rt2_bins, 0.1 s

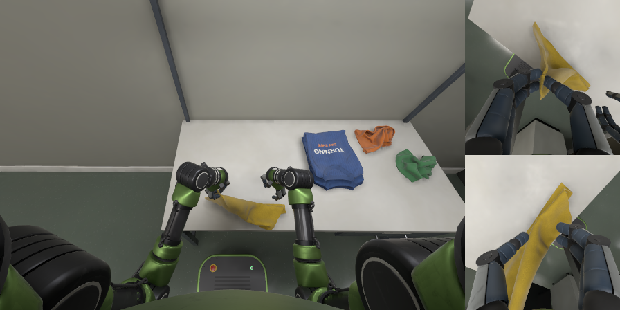R 425 -170 1002, 0 0 -100, -77 -64 0, 44, tips 0 -31 145, 12 30 147, -12 30 147. L 389 56 1072, 0 0 -100, 57 -82 0, 0, tips 0 8 145, 12 -9 147, -12 -9 147. Base. Head 0 57. Camera 101 0 1795, 54 0 -84, 0 -100 0

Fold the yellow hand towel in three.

0 128 128 128 128 128 128 167 128 128 128 128 128 128 128 128 128 128 128 128 128 128 128 255 128 128 128 128 128 128 128 128 128 128 128 128 128 128
